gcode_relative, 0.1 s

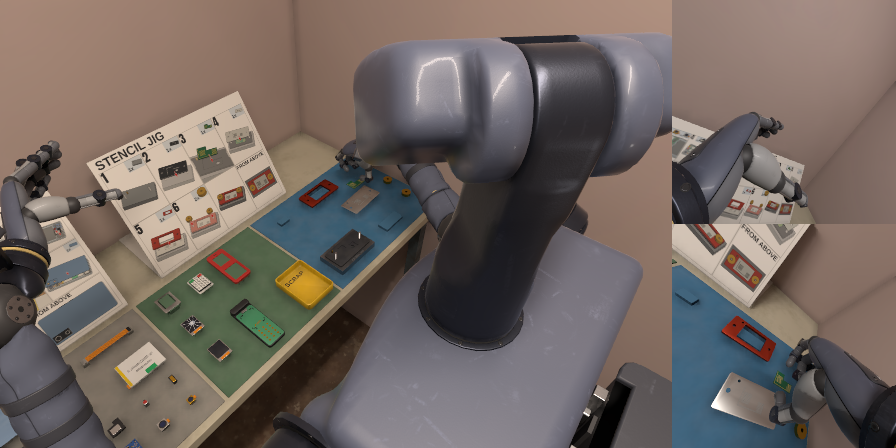R 575 -542 66, 1 -5 -100, 100 -5 1, 25, tips 16 18 107, 17 72 107, 6 44 74, -10 40 66, -21 39 59. L 586 74 441, 18 -98 -9, -95 -15 -29, 96, tips 15 12 123, 21 -106 124, 4 -106 125, -13 -107 122, -28 -104 102. Base. Camera -1 225 824, 46 -55 -70, -77 -64 0

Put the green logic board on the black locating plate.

T1 G91 G1 X5.9 Y-8.6 Z-5.9 A0.6 B-0.2 C-0.1 S25.9
